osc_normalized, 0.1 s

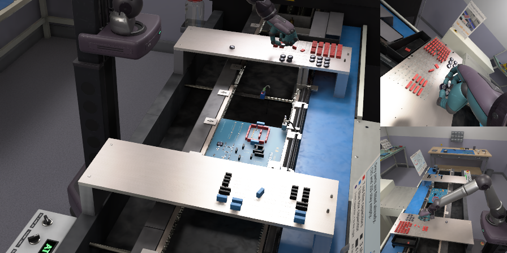R 657 75 273, 3 0 -100, 100 4 3, 7, tips 18 31 106, 18 62 108, 6 44 65, -10 40 59, -21 40 53. Base. Camera 823 -1840 1196, -22 79 -57, 96 27 1

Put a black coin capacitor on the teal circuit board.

[-0.036, 0.019, 0.013, -0.001, 0.001, 0.114, 1.00, 0.000, 0.000, 0.000, 0.000, 0.000, 0.000, 0.000, 0.000, 0.000, 0.000, 0.000, 0.000, 0.000, 0.000, 0.000, 0.000, 0.000, 0.000]
